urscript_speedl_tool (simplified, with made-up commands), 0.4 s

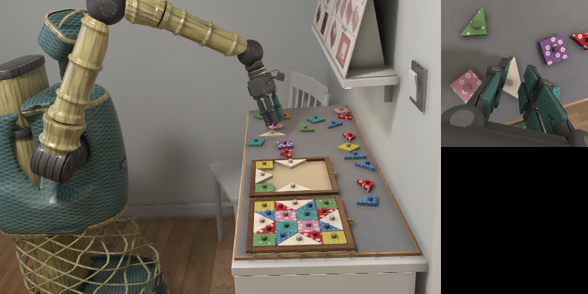R 131 556 1608, 27 94 -20, -57 -1 -82, 25. Base. Camera 629, -3 37 93, 100 9 0

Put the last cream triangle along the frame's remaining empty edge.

speedl(in_tool([-0.009, -0.001, 0.024, 0.02, -0.01, 0.01]), a=5)
rq_move(199)
set_base([0.000, 0.000, 0.000])
